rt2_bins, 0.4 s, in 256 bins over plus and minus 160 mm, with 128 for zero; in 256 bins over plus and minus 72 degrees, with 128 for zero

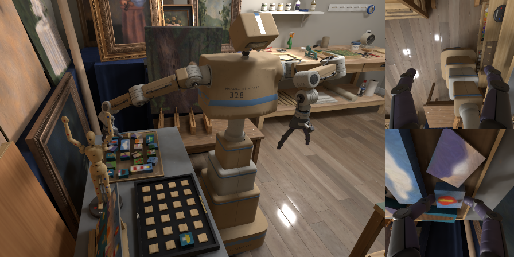R -207 -739 776, -37 2 -93, -4 -100 0, 52, tips 0 -35 146, 0 34 147. L 395 104 1023, 0 0 -100, 0 -100 0, 126, tips 0 75 146, 0 -74 147. Base. Camera 1184 -592 1648, -83 23 -50, 25 97 2

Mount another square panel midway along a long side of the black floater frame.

0 128 128 124 128 128 128 153 128 130 128 128 126 128 128 128 128 128 128 128 0 128 128 128 128 128 128 128 128 128
